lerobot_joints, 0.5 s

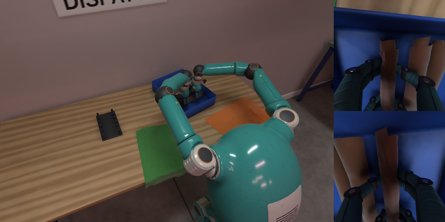R joints 120 45 -95 75 102 -74 -134, 614 -92 29, 11 1 -99, -98 -14 -11, 27, tips 0 -22 146, 12 22 147, -12 22 147. L joints 128 33 -105 69 -69 70 66, 597 10 31, 10 1 -99, 98 14 10, 27, tips 0 21 145, 12 -22 147, -12 -24 147. Torso joints 409. Base. Camera -237 540 977, 62 -31 -72, -44 -90 1
{"right_j1.pos": 120.2, "right_j2.pos": 44.9, "right_j3.pos": -95.1, "right_j4.pos": 74.9, "right_j5.pos": 101.7, "right_j6.pos": -73.7, "right_j7.pos": -134.3, "right_grip.pos": 22, "right_thumb_x.pos": 0.0, "right_thumb_y.pos": -22.5, "right_thumb_z.pos": 145.9, "right_index_x.pos": 11.5, "right_index_y.pos": 21.6, "right_index_z.pos": 147.4, "right_middle_x.pos": -11.5, "right_middle_y.pos": 22.4, "right_middle_z.pos": 147.2, "left_j1.pos": 128.1, "left_j2.pos": 32.5, "left_j3.pos": -104.9, "left_j4.pos": 69.2, "left_j5.pos": -68.8, "left_j6.pos": 69.8, "left_j7.pos": 66.3, "left_grip.pos": 22, "left_thumb_x.pos": 0.0, "left_thumb_y.pos": 21.5, "left_thumb_z.pos": 145.1, "left_index_x.pos": 11.5, "left_index_y.pos": -22.0, "left_index_z.pos": 146.8, "left_middle_x.pos": -11.5, "left_middle_y.pos": -23.7, "left_middle_z.pos": 147.2, "t1.pos": 408.7, "forward.pos": 0.0, "left.pos": 0.0, "turn_left.pos": 0.0}

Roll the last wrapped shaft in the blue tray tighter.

{"right_j1.pos": 121.0, "right_j2.pos": 45.9, "right_j3.pos": -95.5, "right_j4.pos": 76.7, "right_j5.pos": 104.0, "right_j6.pos": -75.2, "right_j7.pos": -133.7, "right_grip.pos": 10, "right_thumb_x.pos": 0.0, "right_thumb_y.pos": 13.0, "right_thumb_z.pos": 128.2, "right_index_x.pos": 11.5, "right_index_y.pos": -5.6, "right_index_z.pos": 135.5, "right_middle_x.pos": -11.5, "right_middle_y.pos": -5.9, "right_middle_z.pos": 135.3, "left_j1.pos": 128.4, "left_j2.pos": 33.0, "left_j3.pos": -104.2, "left_j4.pos": 70.5, "left_j5.pos": -67.0, "left_j6.pos": 71.4, "left_j7.pos": 67.0, "left_grip.pos": 10, "left_thumb_x.pos": 0.0, "left_thumb_y.pos": -11.4, "left_thumb_z.pos": 128.4, "left_index_x.pos": 11.5, "left_index_y.pos": 4.3, "left_index_z.pos": 136.0, "left_middle_x.pos": -11.5, "left_middle_y.pos": 4.8, "left_middle_z.pos": 135.4, "t1.pos": 409.2, "forward.pos": -0.2, "left.pos": 0.2, "turn_left.pos": 0.0}
